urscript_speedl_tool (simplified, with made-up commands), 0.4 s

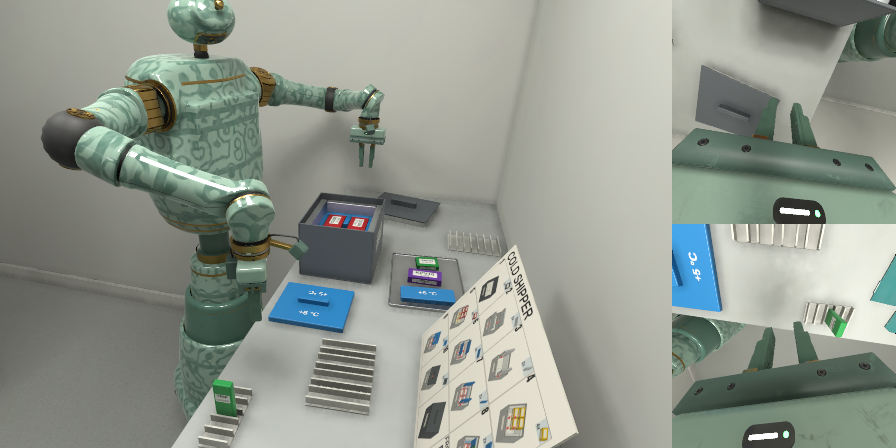R -141 476 614, 0 100 0, 15 0 -99, 27. L 109 407 1317, -1 100 0, -97 -1 24, 21. Base. Camera 1498, 1 44 90, 100 -2 0

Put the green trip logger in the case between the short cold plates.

right: speedl(in_tool([-0.106, 0.194, 0.045, 0.01, -0.01, 0.60]), a=5)
right: rq_move(192)
left: speedl(in_tool([0.000, 0.000, 0.000, 0.00, 0.00, 0.00]), a=5)
left: rq_move(207)
set_base([0.000, 0.000, 0.000])
